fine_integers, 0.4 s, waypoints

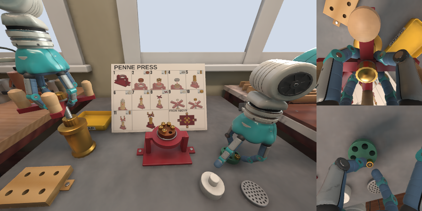R 372 -233 41, 0 -1 -100, -91 -42 0, 16, tips 0 -15 123, 96 0 108, 0 15 123, -92 0 112. L 423 257 181, 0 -1 -100, 22 97 -1, 29, tips 0 19 122, 23 0 122, 0 -23 122, -19 0 122. Base. Head 0 28. Camera 168 0 306, 88 0 -47, 0 -100 0
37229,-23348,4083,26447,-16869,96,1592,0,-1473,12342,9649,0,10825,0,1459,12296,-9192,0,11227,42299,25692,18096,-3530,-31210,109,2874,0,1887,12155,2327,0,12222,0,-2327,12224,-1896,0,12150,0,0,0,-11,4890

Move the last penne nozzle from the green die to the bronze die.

37245,-23345,3125,26569,-16654,129,1611,0,-1412,12324,9657,0,10817,0,1451,12340,-9613,0,10835,42274,25648,18383,-3547,-31186,-8,1392,200,-807,10264,-2373,-500,7222,500,2373,7126,1804,-800,9154,-33,-1,0,-13,4889
